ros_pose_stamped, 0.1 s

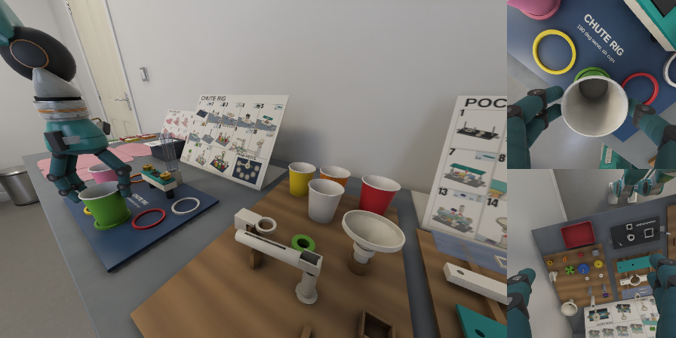R 285 -332 370, 0 0 -100, 0 100 0, 126, tips 0 -75 146, 12 74 147, -12 74 147. L 156 503 83, 1 1 -100, 76 -65 0, 71, tips 0 48 146, 12 -40 147, -12 -40 147. Base. Head 46 24. Camera 172 66 269, 64 66 -41, 72 -70 0
right_pose: {position: {x: 0.2846, y: -0.3317, z: 0.3701}, orientation: {x: 0.000, y: -1.000, z: 0.002, w: 0.001}}
right_gripper: {position: 0.1261}
right_thumb: {thumb_x: 0.0000, thumb_y: -0.0749, thumb_z: 0.1456}
right_index: {index_x: 0.0115, index_y: 0.0737, index_z: 0.1467}
right_middle: {middle_x: -0.0115, middle_y: 0.0737, middle_z: 0.1467}
left_pose: {position: {x: 0.1557, y: 0.5033, z: 0.0834}, orientation: {x: -0.908, y: -0.418, z: -0.008, w: 0.003}}
left_gripper: {position: 0.0714}
left_thumb: {thumb_x: 0.0000, thumb_y: 0.0481, thumb_z: 0.1459}
left_index: {index_x: 0.0115, index_y: -0.0402, index_z: 0.1472}
left_middle: {middle_x: -0.0115, middle_y: -0.0405, middle_z: 0.1469}
base: {forward: 0.0000, left: 0.0000, turn_left: 0.000}
head: {pan: 0.800, tilt: 0.419}

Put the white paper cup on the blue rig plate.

right_index: {index_x: 0.0115, index_y: 0.0736, index_z: 0.1468}
right_middle: {middle_x: -0.0115, middle_y: 0.0736, middle_z: 0.1468}
left_pose: {position: {x: 0.1557, y: 0.5033, z: 0.0904}, orientation: {x: -0.908, y: -0.418, z: -0.008, w: 0.003}}
left_gripper: {position: 0.0916}
left_thumb: {thumb_x: 0.0000, thumb_y: 0.0549, thumb_z: 0.1455}
left_index: {index_x: 0.0115, index_y: -0.0530, index_z: 0.1470}
left_middle: {middle_x: -0.0115, middle_y: -0.0533, middle_z: 0.1467}
